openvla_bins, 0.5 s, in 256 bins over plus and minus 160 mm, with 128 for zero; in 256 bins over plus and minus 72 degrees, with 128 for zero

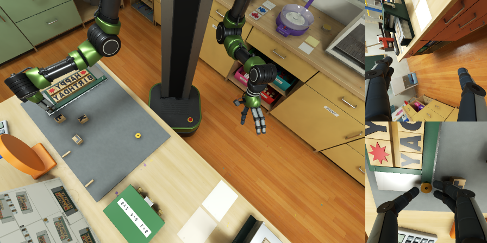R -659 -73 859, -7 42 90, 83 53 -19, 27, tips 0 -23 145, 12 22 146, -12 22 147. L 307 19 790, 9 96 26, -19 -24 95, 126, tips 0 75 145, 12 -74 147, -12 -74 147. Base. Camera 869, 10 -41 -91

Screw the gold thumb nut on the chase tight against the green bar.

127 131 133 136 98 63 55 128 128 128 128 128 128 128 128 128 128 128 128 128 128 128 255 128 128 128 128 128 128 128 128 128 128 128 128
